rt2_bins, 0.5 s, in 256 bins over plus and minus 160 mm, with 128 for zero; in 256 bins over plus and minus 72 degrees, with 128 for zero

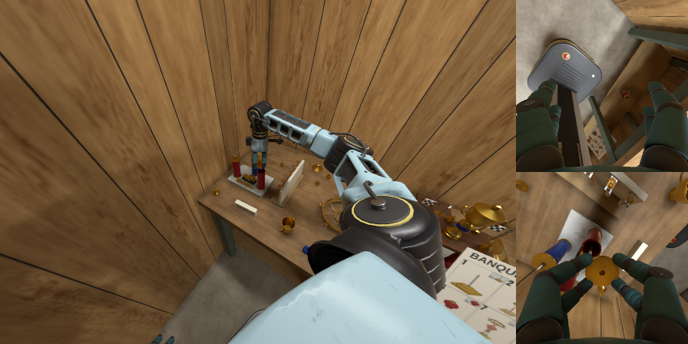R 516 -425 968, 0 2 -100, -74 67 1, 23, tips 19 -19 130, 19 20 130, -19 20 130, -19 -20 130. L 240 171 793, 11 -37 -92, 67 -65 34, 112, tips 19 66 131, 19 -66 131, -19 -66 131, -19 66 131. Base. Head -42 45. Camera 113 -56 1457, 53 -47 -71, -67 -74 0

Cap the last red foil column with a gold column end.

0 136 126 128 128 128 125 236 128 127 128 129 128 128 129 127 128 129 128 128 128 128 128 128 128 128 0 128 128 128 128 128 128 128 128 128 128 128 128 128 128 128 128 128
